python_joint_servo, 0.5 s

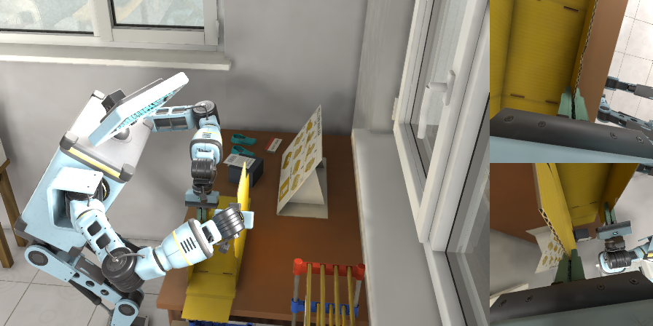R joints 116 58 -60 82 131 -83 -58, 572 -269 233, 6 83 -56, -100 7 -1, 3. L joints 132 4 -97 96 99 -68 -3, 430 -113 62, -3 -26 -96, -100 6 1, 3. Torso joints 297. Base. Camera 670 -1514 1253, -5 83 -55, 100 6 -1
right.servo_j([2.023, 1.006, -1.048, 1.430, 2.283, -1.444, -1.007])
right.gripper.move(0.003)
left.servo_j([2.312, 0.074, -1.691, 1.683, 1.729, -1.181, -0.047])
left.gripper.move(0.003)
torso.move(0.297)
base.move(0.000, 0.000, 0.000)

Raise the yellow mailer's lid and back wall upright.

right.servo_j([2.035, 1.014, -1.099, 1.435, 2.298, -1.421, -1.020])
right.gripper.move(0.000)
left.servo_j([2.320, 0.134, -1.714, 1.756, 1.704, -1.183, -0.025])
left.gripper.move(0.054)
